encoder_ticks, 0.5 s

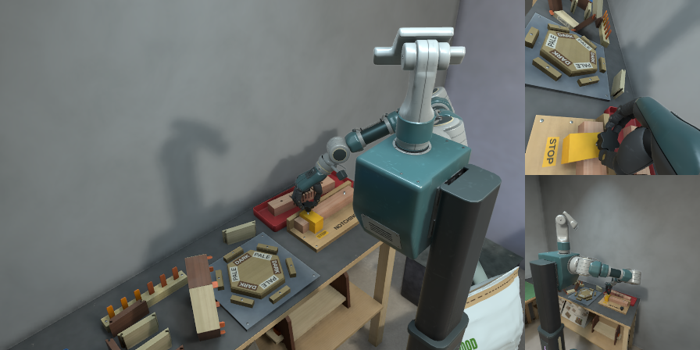R joints 68 57 -101 102 79 -28 -13, 484 -137 111, 0 0 -100, 53 85 0, 28, tips 15 24 124, 23 67 125, 7 67 125, -10 43 56, -22 41 51. Torso joints 812. Base. Camera -411 814 1186, 62 -52 -59, -67 -74 -5
2818,2698,898,3213,2941,1732,1895,28,15,24,124,23,67,125,7,67,125,-10,43,56,-22,41,51,812,0,0,2048

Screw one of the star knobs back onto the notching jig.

2810,2686,898,3201,2934,1739,1899,14,20,66,106,21,46,118,5,46,116,-10,42,56,-21,41,52,812,0,0,2048
